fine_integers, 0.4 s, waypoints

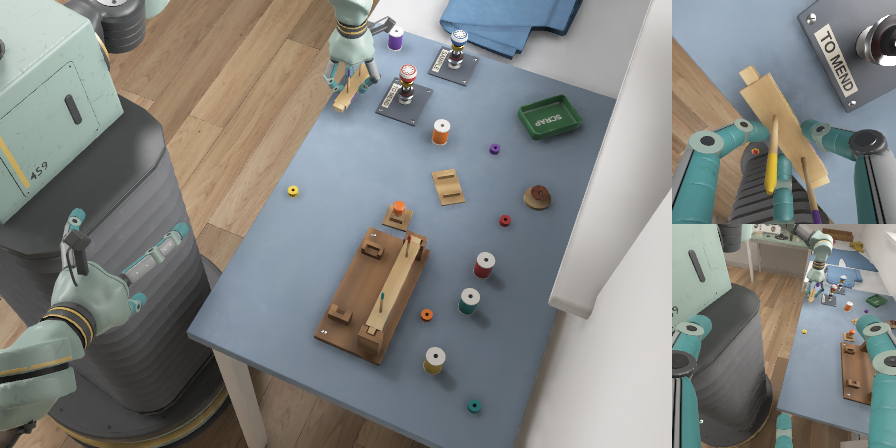R 354 -87 347, -32 84 -45, 91 14 -39, 142, tips 0 -82 147, 71 41 147, -71 41 147. L 277 565 39, 0 0 -100, 99 10 0, 34, tips 0 27 146, 21 -13 145, -20 -13 145. Camera 844 -335 1184, -29 44 -85, 83 56 0
35447,-8730,34674,-15220,-13989,-4754,14210,0,-8180,14669,7068,4079,14675,-7068,4080,14675,27710,56521,3861,21036,23314,1,3416,0,2715,14649,2063,-1254,14518,-2023,-1279,14523

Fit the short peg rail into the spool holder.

35488,-8751,34626,-15213,-13990,-4770,14210,0,-8180,14669,7068,4079,14675,-7068,4079,14675,31177,51718,6836,25017,19147,-15,1911,0,1987,14420,2065,-750,14418,-2025,-776,14423
